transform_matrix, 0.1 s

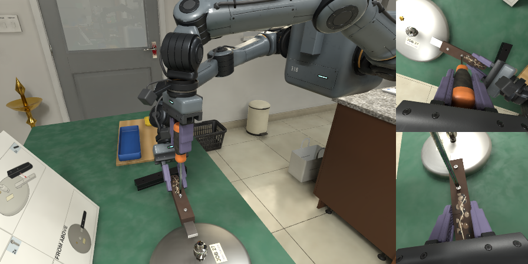R 664 133 55, 8 70 -71, 99 -11 0, 33. L 662 178 215, 5 0 -100, 16 -99 1, 30. Base. Camera 827 650 499, -36 -81 -45, -91 41 0
right matrix: 0.077 0.994 0.078 0.664 0.704 -0.109 0.701 0.133 0.706 0.001 -0.709 0.055; gripper: 0.033
left matrix: 0.986 0.161 0.052 0.662 0.162 -0.987 0.000 0.178 0.051 0.009 -0.999 0.215; gripper: 0.030
base: 0.000 0.000 0.000

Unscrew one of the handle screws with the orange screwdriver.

right matrix: 0.076 0.994 0.078 0.664 0.704 -0.109 0.701 0.133 0.706 0.001 -0.709 0.055; gripper: 0.000
left matrix: 0.954 -0.296 0.054 0.662 -0.296 -0.955 0.000 0.178 0.051 -0.016 -0.999 0.216; gripper: 0.000
